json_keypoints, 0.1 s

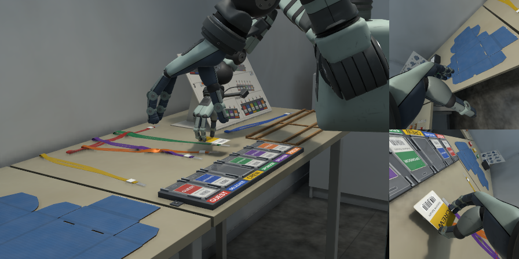R 433 -250 53, 3 0 -100, 40 92 1, 39, tips 12 9 105, 20 60 105, 5 62 106, -8 36 47. L 327 456 271, 0 0 -100, -100 0 0, 81, tips 13 10 103, 18 -89 104, 3 -90 105, -11 -90 102. Base. Camera 173 1155 427, 20 -95 -24, -98 -20 -2
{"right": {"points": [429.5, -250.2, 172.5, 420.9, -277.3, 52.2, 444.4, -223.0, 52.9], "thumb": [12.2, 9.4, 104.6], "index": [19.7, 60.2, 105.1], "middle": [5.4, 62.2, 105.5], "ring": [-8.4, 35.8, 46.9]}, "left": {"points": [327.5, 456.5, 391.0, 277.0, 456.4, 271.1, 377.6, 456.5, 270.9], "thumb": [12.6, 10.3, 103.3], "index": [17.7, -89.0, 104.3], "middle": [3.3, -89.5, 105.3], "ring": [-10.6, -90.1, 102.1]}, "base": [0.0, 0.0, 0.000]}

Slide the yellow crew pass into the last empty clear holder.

{"right": {"points": [432.3, -193.9, 172.5, 428.0, -215.0, 52.4, 445.5, -173.9, 52.8], "thumb": [13.2, 21.3, 103.7], "index": [19.4, 57.3, 104.6], "middle": [5.2, 55.7, 103.8], "ring": [-8.3, 35.8, 46.8]}, "left": {"points": [327.6, 456.6, 390.8, 277.0, 456.5, 271.0, 377.6, 456.5, 270.7]}, "base": [0.2, 0.1, 0.000]}
